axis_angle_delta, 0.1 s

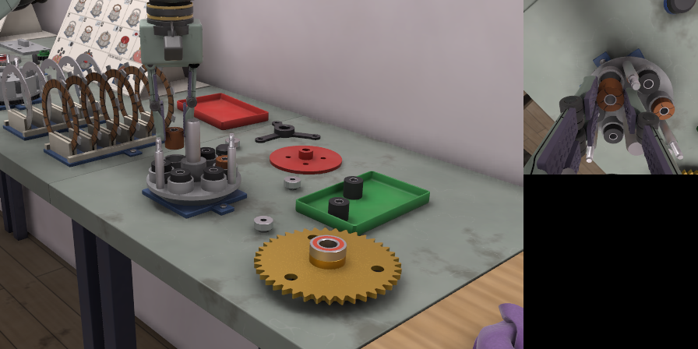R 529 -242 99, 0 0 -100, 70 -72 0, 26. Base. Camera -193 -908 417, 76 53 -38, 58 -81 1

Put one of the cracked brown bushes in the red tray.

position: 0.0 0.0 2.2; gripper: 1.5
base: 0.0 0.0 0.0
